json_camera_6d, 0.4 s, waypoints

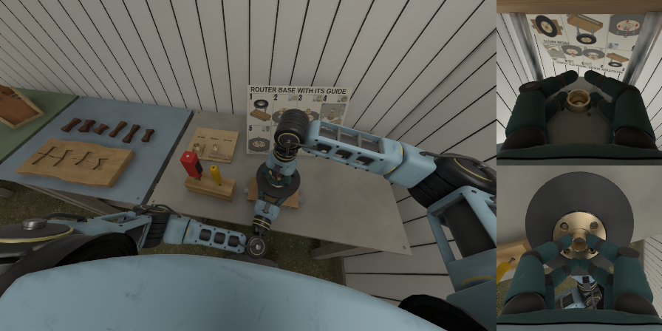R 95 41 547, 0 54 84, 86 43 -27, 15, tips 18 -16 131, 19 16 131, -19 6 128, -19 -6 128. L 100 64 601, 38 -83 41, -93 -32 20, 8, tips 18 14 128, 19 -10 126, -19 -24 131, -19 23 130. Base. Head 10 57. Camera 651, 0 -54 -84
{"right": {"position": [0.095, 0.041, 0.547], "rotation": [0.504, -0.726, 0.467, 0.864, 0.426, -0.270], "gripper": 0.015, "thumb": [0.018, -0.016, 0.131], "index": [0.019, 0.016, 0.131], "middle": [-0.019, 0.006, 0.128], "ring": [-0.019, -0.006, 0.128]}, "left": {"position": [0.100, 0.064, 0.601], "rotation": [0.034, 0.459, 0.888, -0.925, -0.321, 0.201], "gripper": 0.008, "thumb": [0.018, 0.014, 0.128], "index": [0.019, -0.010, 0.126], "middle": [-0.019, -0.024, 0.131], "ring": [-0.019, 0.023, 0.130]}, "base": [0.000, 0.000, 0.000], "head": [0.176, 0.996]}

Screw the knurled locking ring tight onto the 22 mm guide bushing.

{"right": {"position": [0.085, 0.031, 0.554], "rotation": [0.998, -0.054, 0.036, 0.065, 0.840, -0.538], "gripper": 0.000, "thumb": [0.018, -0.005, 0.127], "index": [0.019, -0.001, 0.124], "middle": [-0.019, 0.000, 0.125], "ring": [-0.019, 0.000, 0.125]}, "left": {"position": [0.100, 0.064, 0.601], "rotation": [0.035, 0.458, 0.888, -0.926, -0.320, 0.202], "gripper": 0.007, "thumb": [0.018, 0.014, 0.128], "index": [0.019, -0.010, 0.126], "middle": [-0.019, -0.009, 0.126], "ring": [-0.019, 0.009, 0.126]}, "base": [0.000, 0.000, 0.000], "head": [0.174, 0.995]}
